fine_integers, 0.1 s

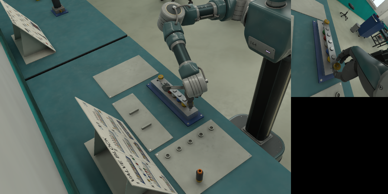R 453 -20 896, -1 1 -100, -63 -78 0, 32, tips 15 23 124, 24 70 126, 7 70 125, -10 40 66, -22 39 59. Base. Camera 957 577 1733, -31 -63 -71, -84 54 -11
45275,-1952,89627,-29558,10432,287,3203,1458,2310,12443,2392,7033,12583,651,6992,12495,-981,4034,6560,-2158,3940,5917,0,0,0

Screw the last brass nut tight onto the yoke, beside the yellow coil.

45282,-2009,89584,-31230,2687,176,3209,1475,2322,12443,2390,7001,12582,655,6999,12490,-981,4035,6623,-2149,3946,5930,2,-7,0
